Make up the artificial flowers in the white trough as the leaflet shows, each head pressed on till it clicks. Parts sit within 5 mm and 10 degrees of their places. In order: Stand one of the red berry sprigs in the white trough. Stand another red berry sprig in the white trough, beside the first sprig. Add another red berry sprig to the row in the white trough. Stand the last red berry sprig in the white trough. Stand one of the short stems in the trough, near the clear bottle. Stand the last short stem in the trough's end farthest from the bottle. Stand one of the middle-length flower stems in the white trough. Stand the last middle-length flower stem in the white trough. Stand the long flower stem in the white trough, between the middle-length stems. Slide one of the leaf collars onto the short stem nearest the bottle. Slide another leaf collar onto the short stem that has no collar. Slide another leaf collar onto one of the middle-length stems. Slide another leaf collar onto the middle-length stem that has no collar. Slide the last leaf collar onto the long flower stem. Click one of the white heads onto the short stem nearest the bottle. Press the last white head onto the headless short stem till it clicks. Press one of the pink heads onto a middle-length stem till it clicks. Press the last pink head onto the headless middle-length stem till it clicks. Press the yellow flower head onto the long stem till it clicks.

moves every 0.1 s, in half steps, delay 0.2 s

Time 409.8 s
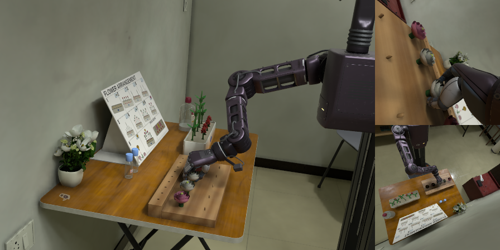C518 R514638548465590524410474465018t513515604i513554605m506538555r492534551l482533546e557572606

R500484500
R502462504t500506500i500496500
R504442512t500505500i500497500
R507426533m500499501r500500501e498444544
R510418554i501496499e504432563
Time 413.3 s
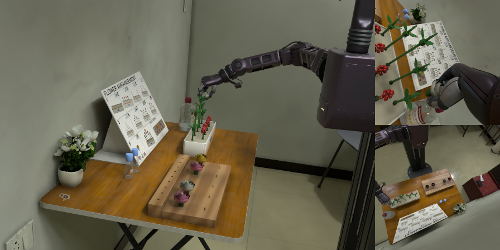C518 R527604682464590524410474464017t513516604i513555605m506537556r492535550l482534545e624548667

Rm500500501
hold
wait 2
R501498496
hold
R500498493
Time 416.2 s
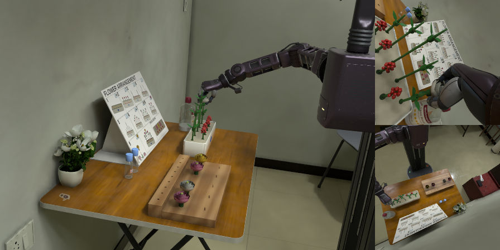C518 R527609682464590524410473464017t513516604i513555605m506537556r492535551l482534546e622549666

hold
hold
R499504497
R499498497
hold
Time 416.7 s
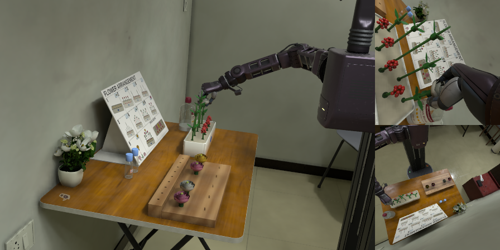C518 R527611682464590524410473464018t513515604i513554605m506537555r492535550l482534545e622550666

hold
Ri500496499
Ri501496499m500500501
hold
Rt500503500i500498500
R501498496t500499500i499500500m500499500
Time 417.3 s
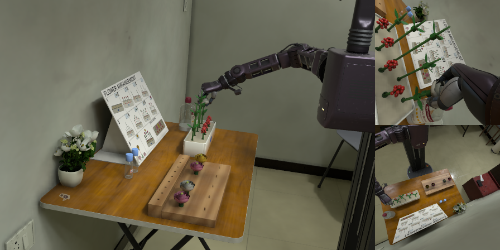C518 R527611682464590524410474464018t513515604i513554605m506537555r492535550l482534545e622550666

Rt500497500i500502500m500499500
Rt500496500i500504500m500500499
Rt500490500i500515500m500500502r500500501l500500501
Rt500482500i500521500m500501504r500500502l500499503
Rt500487500i500517500m499500505
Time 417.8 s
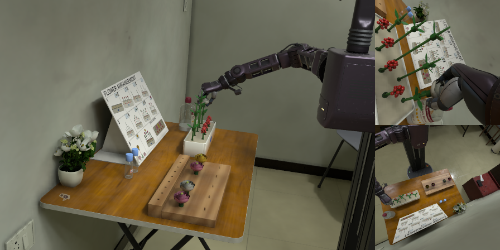C518 R527611682464590524410474464023t513512604i513558605m506537555r492535550l482534545e622550666

Rt500496500m499501506l500499503
Rt500503500r500500502
Rt500504500m500501505
Rm500500505l501500501
Rm500500505r500500502
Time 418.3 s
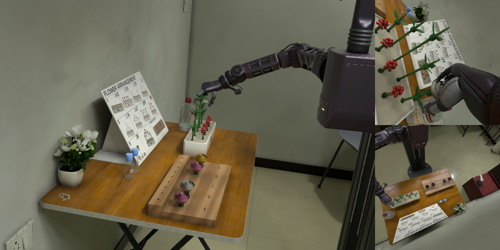C518 R527610682464590524411474464044t513500605i513577606m505538560r492535553l482533549e622550666

Rm500499505
Rm500499505
R502504497m500499505r500499501
R502504497m500499505
R503502495
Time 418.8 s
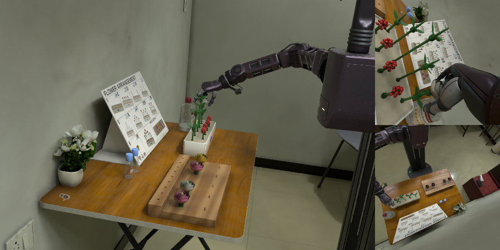C518 R527610682464590524411473464042t513502604i513577606m505537563r492534555l482533550e622550666

R503502495m500500503
R503502495m500500503
Rm500500501
R501502496
Rm501500500
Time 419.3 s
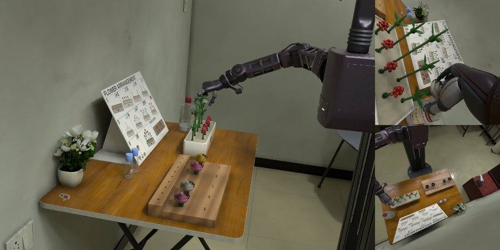C518 R528609681464590524410473464042t513502605i513577606m505536565r492534556l482533550e623549666

hold
hold
R496502495
R494502494m499500500
R498502496
R503500499m499500500
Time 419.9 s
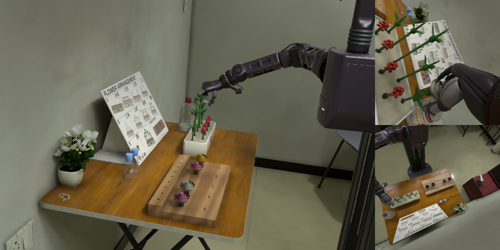C518 R527609681464590524411474464042t513502605i513577606m506536564r492534556l482533550e623549666

R506500502m499500500
R508500503
R506500502
R504500501
R504498498m501501500
